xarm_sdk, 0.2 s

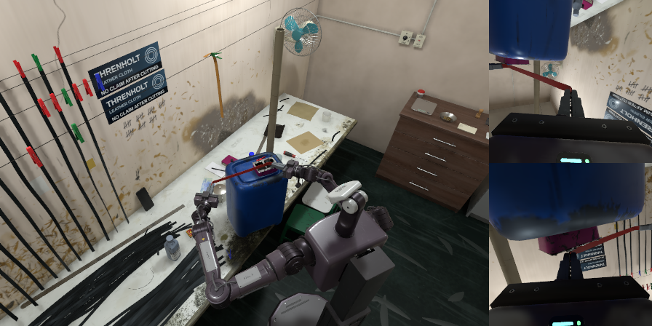R 610 -4 529, 81 58 -14, -57 82 9, 2. L 606 358 524, 82 -56 -4, 56 83 -4, 2. Base. Camera -425 662 1706, 65 -31 -69, -42 -91 1
right.set_servo_cartesian([609.6, -4.1, 528.7, 146.1, 80.4, -178.8])
right.set_gripper_position(13)
left.set_servo_cartesian([605.7, 358.5, 523.7, -136.1, 86.8, -170.5])
left.set_gripper_position(13)
base.move(0.0, 0.0, 0.0)

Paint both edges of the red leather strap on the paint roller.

right.set_servo_cartesian([610.1, -7.4, 528.2, 149.2, 80.2, -176.3])
right.set_gripper_position(2)
left.set_servo_cartesian([606.2, 357.8, 521.6, -135.0, 87.0, -168.9])
left.set_gripper_position(0)
